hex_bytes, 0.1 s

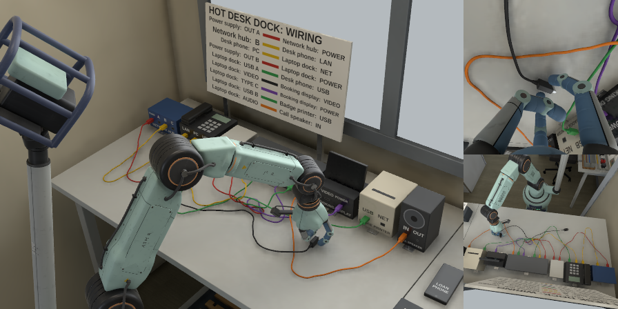R 143 1157 1195, 8 99 10, 63 -12 77, 33, tips 0 28 102, 20 12 147, -20 11 147. Base. Camera 1179, -4 58 81, 100 7 0

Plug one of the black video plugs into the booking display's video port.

800800800800800800CB28008008007C27D98008287F3801800800800
